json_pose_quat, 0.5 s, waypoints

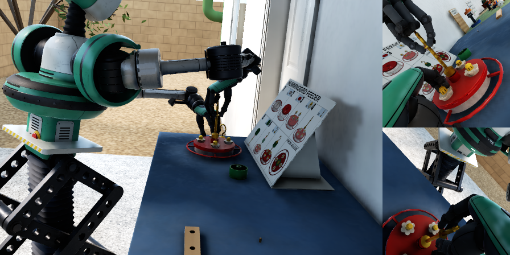R 475 -234 146, -3 1 -100, -87 50 3, 13, tips 15 32 125, 24 60 125, 6 60 126, -10 40 66, -21 39 59. L 520 -169 37, -14 -49 -86, 26 82 -51, 64, tips 15 -11 124, 24 -89 125, 6 -90 125, -10 -43 56, -22 -42 50. Base. Camera -546 -1076 463, 70 66 -27, 70 -71 7
{"right": {"position": [0.475, -0.234, 0.146], "rotation": [0.011, 0.501, -0.865, -0.012], "gripper": 0.013, "thumb": [0.015, 0.032, 0.125], "index": [0.024, 0.060, 0.125], "middle": [0.006, 0.060, 0.126], "ring": [-0.010, 0.040, 0.066], "little": [-0.021, 0.039, 0.059]}, "left": {"position": [0.520, -0.169, 0.037], "rotation": [0.034, -0.144, -0.953, 0.264], "gripper": 0.064, "thumb": [0.015, -0.011, 0.124], "index": [0.024, -0.089, 0.125], "middle": [0.006, -0.090, 0.125], "ring": [-0.010, -0.043, 0.056], "little": [-0.022, -0.042, 0.050]}, "base": [0.000, 0.000, 0.000]}

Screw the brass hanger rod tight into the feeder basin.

{"right": {"position": [0.475, -0.233, 0.145], "rotation": [0.007, 0.062, -0.998, -0.012], "gripper": 0.000, "thumb": [0.017, 0.048, 0.119], "index": [0.023, 0.054, 0.123], "middle": [0.005, 0.052, 0.122], "ring": [-0.010, 0.040, 0.063], "little": [-0.020, 0.039, 0.056]}, "left": {"position": [0.520, -0.169, 0.030], "rotation": [0.036, -0.143, -0.954, 0.259], "gripper": 0.049, "thumb": [0.017, -0.020, 0.124], "index": [0.021, -0.081, 0.126], "middle": [0.007, -0.080, 0.124], "ring": [-0.010, -0.042, 0.056], "little": [-0.021, -0.041, 0.051]}}
